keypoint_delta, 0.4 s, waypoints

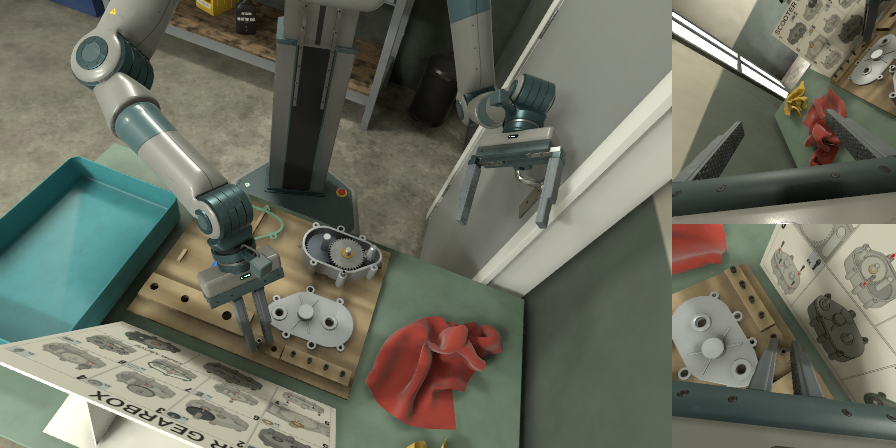R -11 720 257, 28 85 -45, -85 0 -53, 21. L 374 489 413, -28 36 -89, -57 68 46, 128. Base. Camera 757, 14 79 59, 98 -18 0

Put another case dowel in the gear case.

R501500500482500489517500511 L500500500500500500500500500 B500500500
